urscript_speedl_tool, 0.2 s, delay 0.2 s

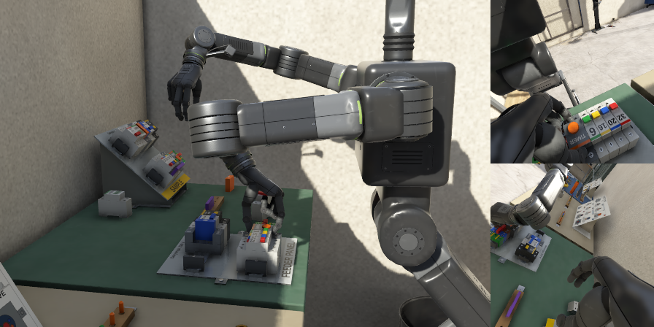R -151 175 1306, 0 100 0, -33 0 -94, 52, tips 15 13 124, 24 80 126, 6 80 125, -10 40 66, -21 39 60. L 44 386 1002, -7 94 -33, -98 -1 19, 26, tips 16 -18 124, 15 -72 125, 7 -45 63, -10 -43 56, -22 -42 51. Base. Camera 458, 0 23 97, 100 -1 0

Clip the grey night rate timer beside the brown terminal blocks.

speedl(in_tool([0.000, 0.000, 0.000, 0.00, 0.00, 0.00]), a=5) # right
rq_move(117) # right
set_thumb([0.000, 0.000, 0.000]) # right
set_index([0.000, 0.000, 0.000]) # right
set_middle([0.000, 0.000, 0.000]) # right
set_ring([0.000, 0.000, 0.000]) # right
set_little([0.000, 0.000, 0.000]) # right
speedl(in_tool([0.000, -0.002, -0.001, -0.02, 0.00, 0.01]), a=5) # left
rq_move(227) # left
set_thumb([0.000, 0.000, 0.000]) # left
set_index([0.000, 0.000, 0.000]) # left
set_middle([0.000, 0.000, 0.000]) # left
set_ring([0.000, 0.000, 0.000]) # left
set_little([0.000, 0.000, 0.000]) # left
set_base([0.000, 0.000, 0.00])
